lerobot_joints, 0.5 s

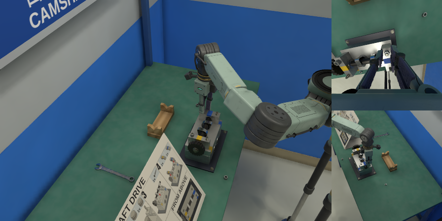R joints -66 109 80 118 68 90 -42, 634 22 148, 0 0 -100, -21 -98 0, 19. Torso joints 619. Base. Camera 418 909 945, 29 -68 -67, -93 -37 -3
{"j1.pos": -65.9, "j2.pos": 109.3, "j3.pos": 79.5, "j4.pos": 118.0, "j5.pos": 68.0, "j6.pos": 89.8, "j7.pos": -41.9, "grip.pos": 16, "t1.pos": 618.5, "forward.pos": 0.0, "left.pos": 0.0, "turn_left.pos": 0.0}

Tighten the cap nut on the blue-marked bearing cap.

{"j1.pos": -65.8, "j2.pos": 109.0, "j3.pos": 79.2, "j4.pos": 118.0, "j5.pos": 68.3, "j6.pos": 90.1, "j7.pos": -106.7, "grip.pos": 16, "t1.pos": 618.6, "forward.pos": 0.2, "left.pos": 0.0, "turn_left.pos": 0.0}
